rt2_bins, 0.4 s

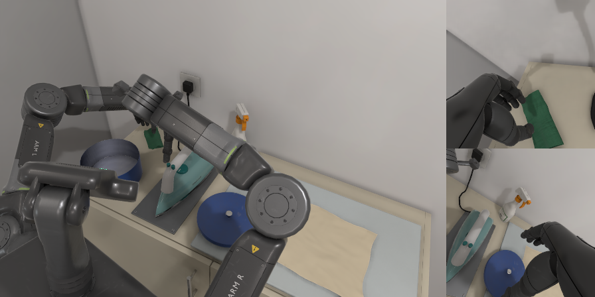R 429 82 298, 0 0 -100, 100 0 0, 96, tips 15 -12 123, 21 106 124, 4 106 125, -13 107 122, -28 104 102. L 636 428 56, 0 0 -100, -51 -86 0, 36, tips 15 -21 125, 21 -72 125, 4 -72 126, -12 -73 122, -27 -75 109. Camera -12 -327 836, 62 41 -68, 58 -81 4

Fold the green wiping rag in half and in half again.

0 128 128 128 128 128 128 0 128 128 128 128 128 128 128 128 128 128 128 128 128 128 128 138 125 102 128 126 125 161 128 128 128 128 128 128 128 128 128 128 128 128 128 128 128
